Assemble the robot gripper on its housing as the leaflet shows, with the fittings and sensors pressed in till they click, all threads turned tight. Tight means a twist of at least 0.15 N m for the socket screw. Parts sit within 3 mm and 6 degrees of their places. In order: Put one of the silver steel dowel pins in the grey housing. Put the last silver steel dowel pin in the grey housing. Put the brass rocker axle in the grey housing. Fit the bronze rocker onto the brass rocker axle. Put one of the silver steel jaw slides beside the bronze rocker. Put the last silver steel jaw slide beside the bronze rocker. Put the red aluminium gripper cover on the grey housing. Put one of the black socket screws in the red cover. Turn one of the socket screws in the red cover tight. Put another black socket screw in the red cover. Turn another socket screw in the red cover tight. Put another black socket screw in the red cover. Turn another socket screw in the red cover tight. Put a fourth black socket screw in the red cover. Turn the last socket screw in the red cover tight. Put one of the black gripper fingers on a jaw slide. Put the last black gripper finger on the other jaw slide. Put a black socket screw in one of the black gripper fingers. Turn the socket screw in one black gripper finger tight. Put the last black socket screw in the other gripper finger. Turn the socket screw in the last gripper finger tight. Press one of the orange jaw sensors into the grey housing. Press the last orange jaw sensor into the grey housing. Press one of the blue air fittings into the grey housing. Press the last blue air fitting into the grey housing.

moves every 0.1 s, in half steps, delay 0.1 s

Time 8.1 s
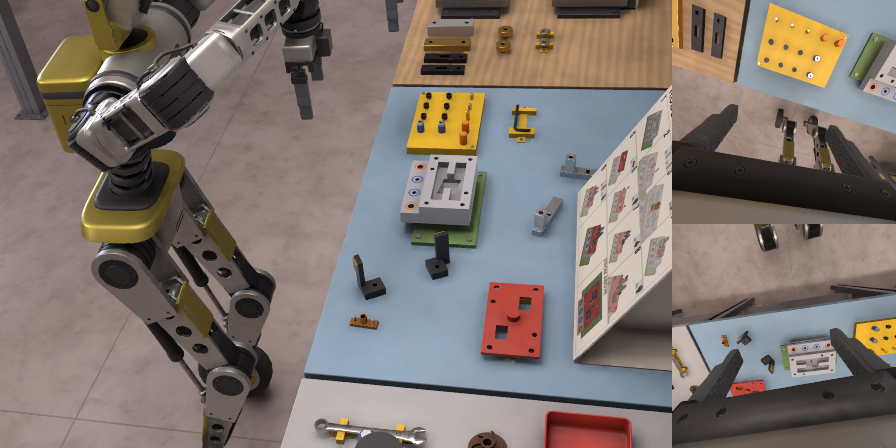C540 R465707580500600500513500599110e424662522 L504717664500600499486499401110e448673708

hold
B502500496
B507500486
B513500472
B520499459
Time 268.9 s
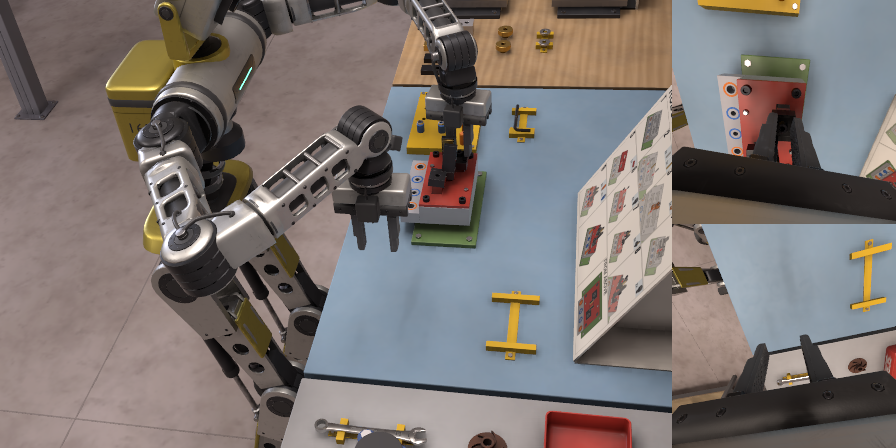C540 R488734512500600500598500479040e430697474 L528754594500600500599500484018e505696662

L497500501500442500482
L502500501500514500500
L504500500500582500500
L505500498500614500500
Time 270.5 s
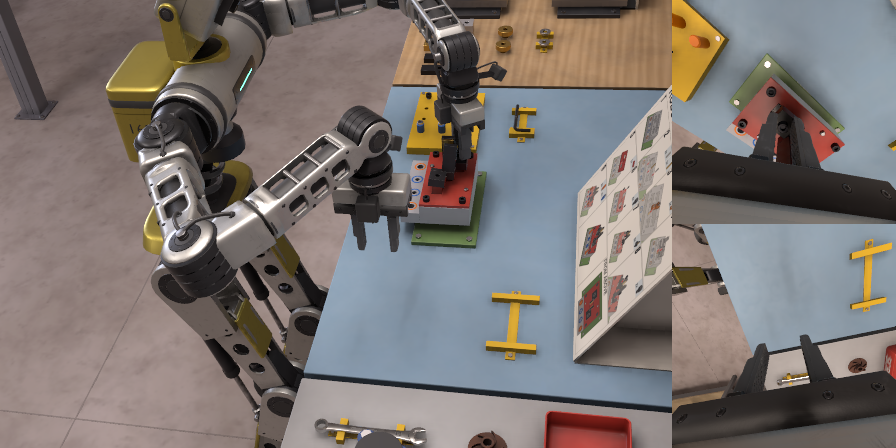C540 R488734512500600500598500479040e430697474 L529754593500600500549500413018e506697662

L497500503500380500500
L495502502501380498500
L495500502501384498500
L496500500500406500500
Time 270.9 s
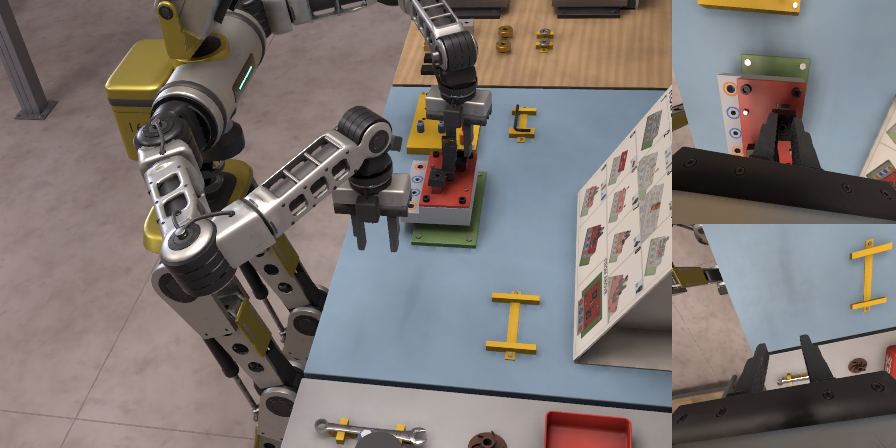C540 R488734512500600500598500479040e430697474 L528754594500600500599500484018e505696663

L498500499500442500482
L500500500500514500500
L504500500500582500500
L504500500500614500500
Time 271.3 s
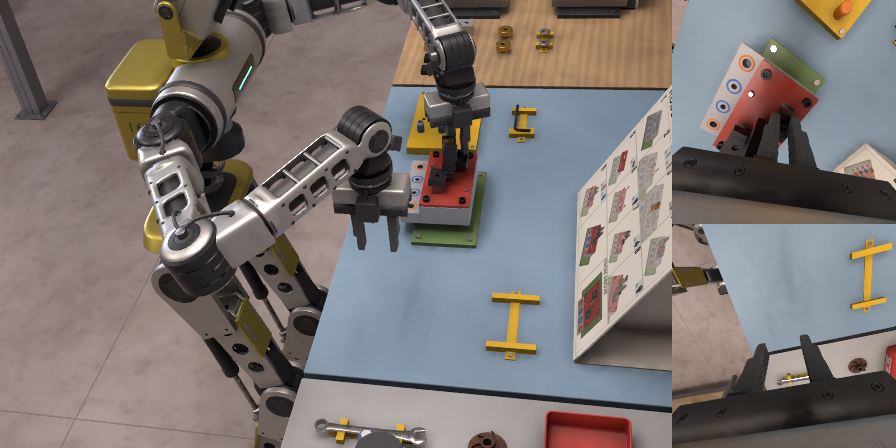C540 R488734512500600500598500479040e430697474 L528754594500600500600500501013e506696663

L505500498500620500500e501496494
L505500498499622502500
L504500495499622502500
L502500494500622500500
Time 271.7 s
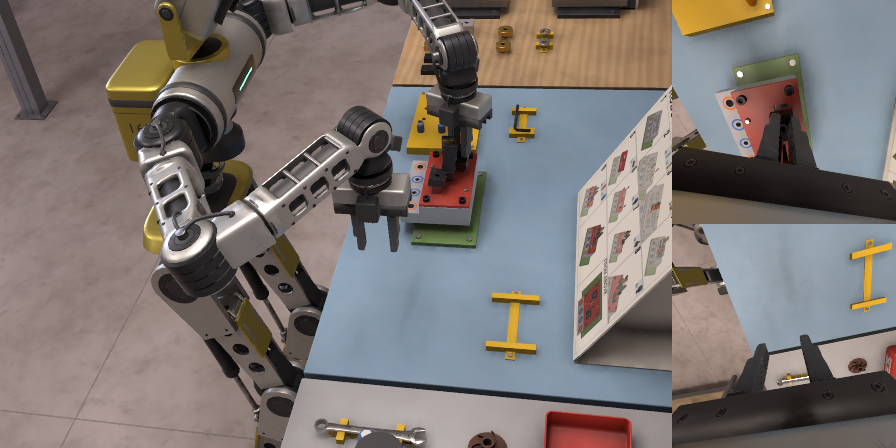C540 R488734512500600500598500479040e430698474 L529754594500600500564500423013e506696662

L502500494500618500500
L502500496502594501500
L499500497500566500500
L499500497500536500500
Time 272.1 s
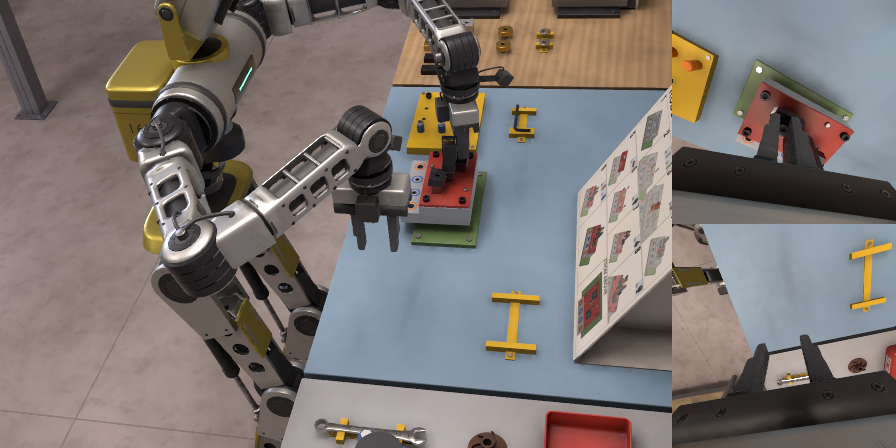C540 R488734512500600500598500479040e430698474 L529754593500600500493500400012e506697661

L500500500500514500510
L500500500500502500506
L500500500500500500500
hold
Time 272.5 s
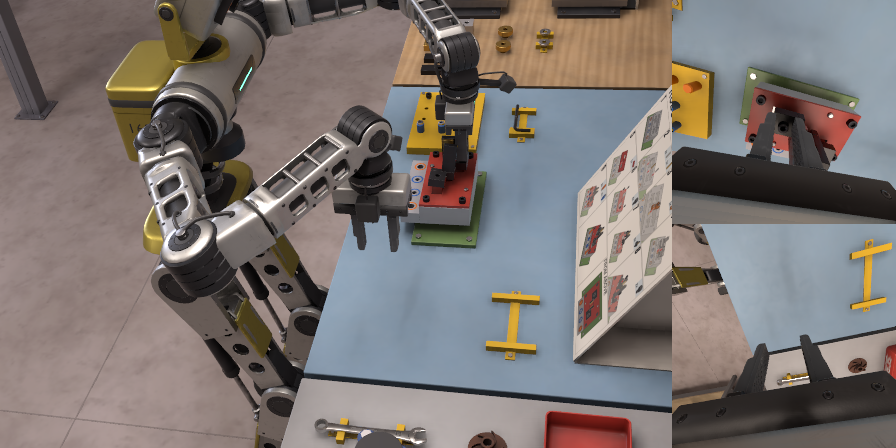C540 R488734512500600500598500479040e430698474 L529754593500600500483500401018e506698661

hold
hold
L499498502500458500500
L500498504500414500500
L499494506500398500500
